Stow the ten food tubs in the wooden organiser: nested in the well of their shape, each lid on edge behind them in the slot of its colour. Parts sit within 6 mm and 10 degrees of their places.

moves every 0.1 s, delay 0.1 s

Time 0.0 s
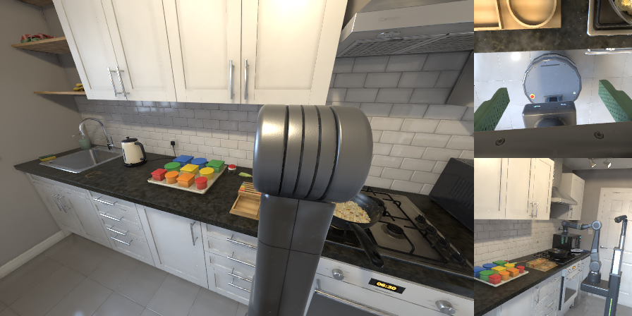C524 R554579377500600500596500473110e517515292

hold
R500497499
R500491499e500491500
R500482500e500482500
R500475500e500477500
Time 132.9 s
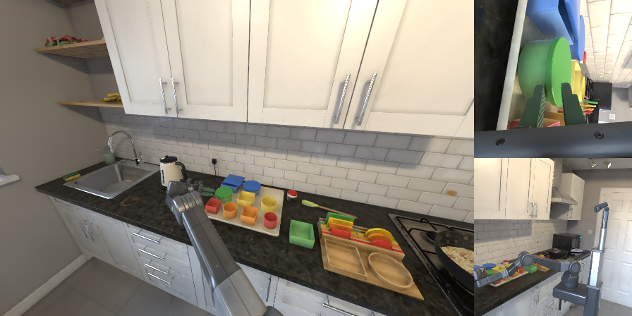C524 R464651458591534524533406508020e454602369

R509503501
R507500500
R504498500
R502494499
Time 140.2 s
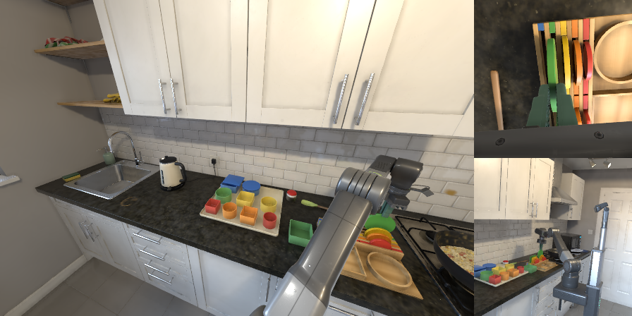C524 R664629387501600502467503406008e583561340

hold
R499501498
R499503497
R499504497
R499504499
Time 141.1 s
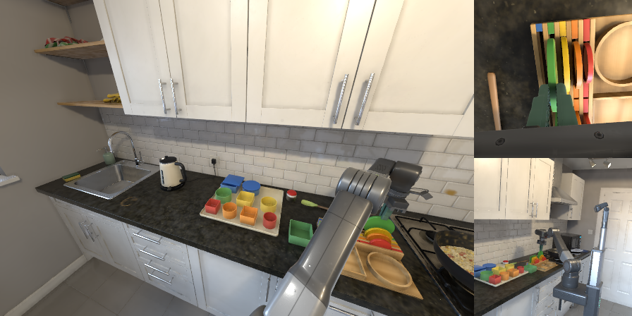C524 R664633387501600503467503406008e583561340

R499505499
R499505499
R499504499
R498504499
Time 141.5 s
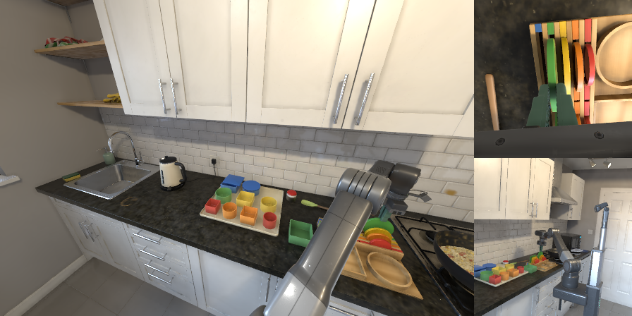C524 R664636387501600503467503406008e583562340

R498504499
R499505500
R499505500
R499505499
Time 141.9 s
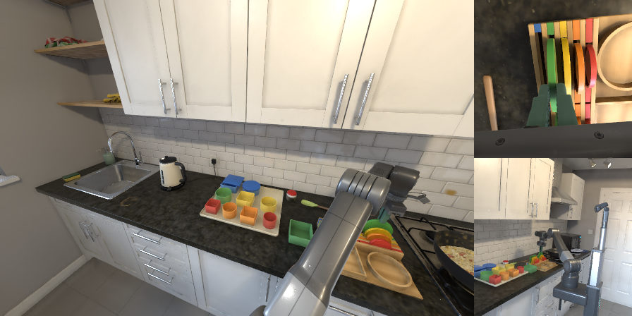C524 R664638387501600502467503406008e584562340

R498504499
R498504499
R499504499
R499505499
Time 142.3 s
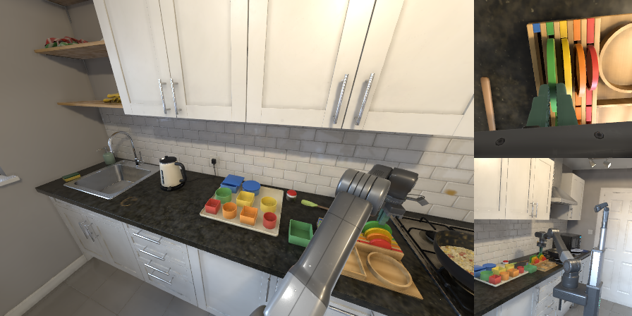C524 R664641387501600503467503406008e584563340

R499505499
R498504499
hold
hold
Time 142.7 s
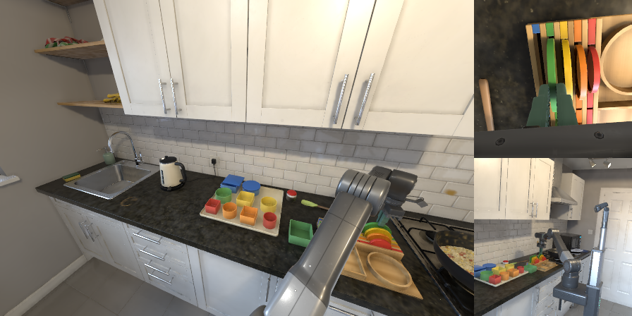C524 R664642387501600503467503406008e584563341

R499499499500500500500
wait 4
R499499500500500500512
hold
hold
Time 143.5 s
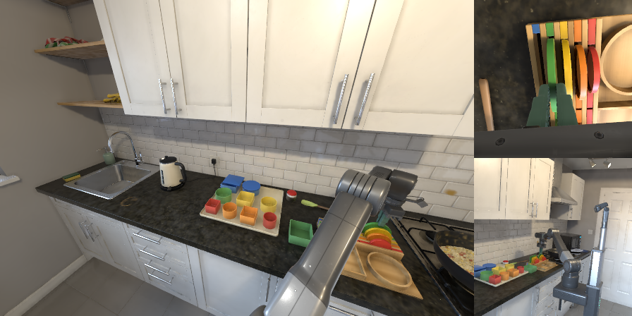C524 R664642387501600503467503406008e584563341

R498499499
hold
hold
hold
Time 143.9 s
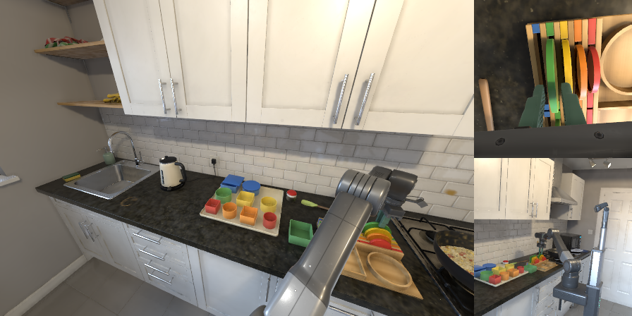C524 R664642387501600503467503406020e584563341

hold
hold
R497490500
R493483503501499500500
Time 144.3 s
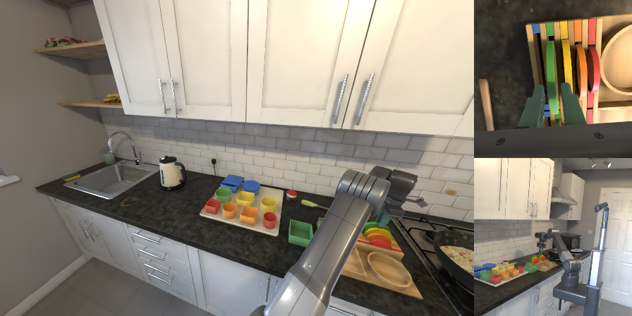C524 R664642387501600503467503406020e584563341

R480481512505495502500
R466485522510491504500
R453489531513487504500
R446494535515485505500
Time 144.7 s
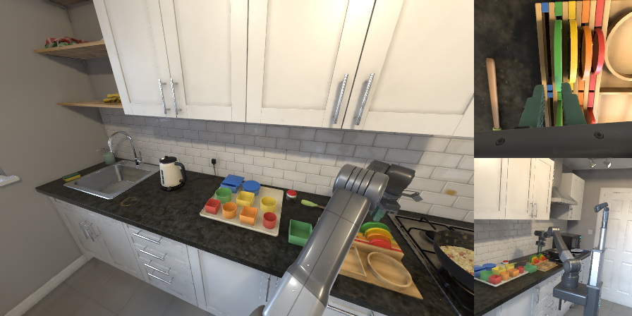C524 R656636392497599510473509404020e579557339

R442497537516484506500
R442498537516484506500
R440499538517483506500
R440499538518483507500
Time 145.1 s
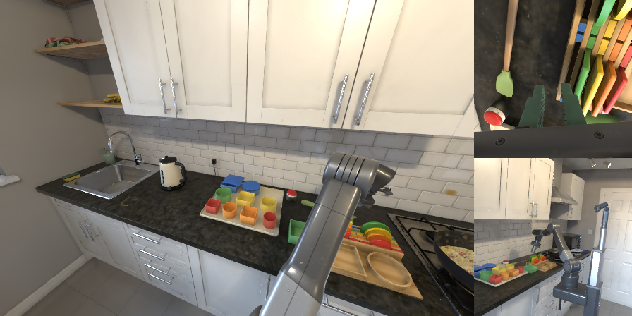C524 R633635408485594530494529404020e570548339

R440500537518483507500
R440500536518482507500
R440500536518482507500
R440500536518482507500
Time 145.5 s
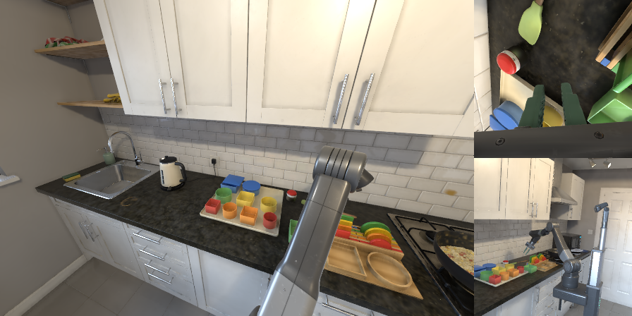C524 R608635424467582546513553416020e563545341

R439501535518482507500
R440501535518482507500
R440501534518483507500
R440501534518483507500
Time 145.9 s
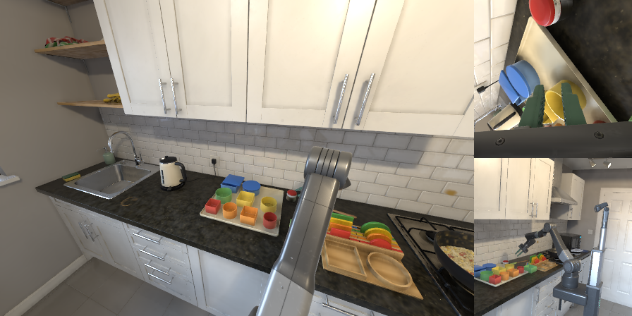C524 R583635439447565554526574438020e560548347

R440502533517483506500
R442503532516484506500
R447503530514486505500
R454504527513488505500
